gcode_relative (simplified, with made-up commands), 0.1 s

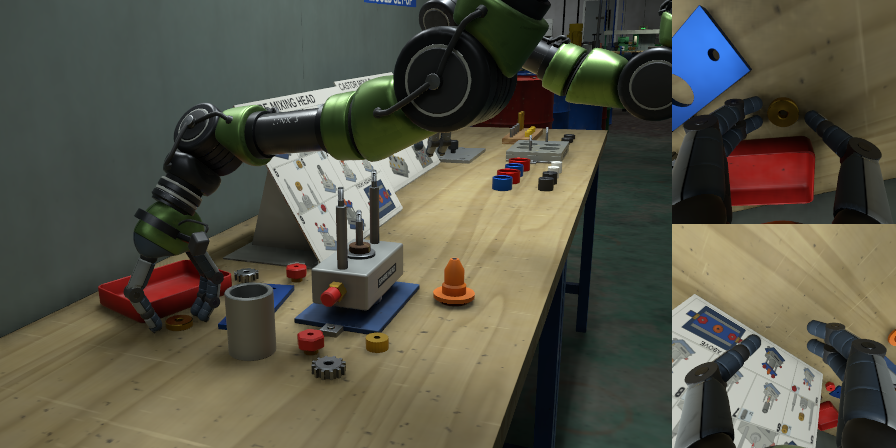R 601 -168 174, -1 0 -100, -87 49 1, 51, tips 0 -35 145, 12 33 147, -12 33 147. L 628 378 18, 0 -1 -100, 21 98 -1, 46, tips 0 32 145, 12 -32 147, -12 -31 147. Base. Camera -89 862 365, 64 -72 -26, -75 -66 -3

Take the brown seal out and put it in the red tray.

T1 G91 G1 X0.0 Y0.0 Z0.0 A0.0 B0.0 C0.0 S50.8
T2 G91 G1 X-5.0 Y-6.2 Z14.3 A0.0 B0.0 C-1.1 S46.7
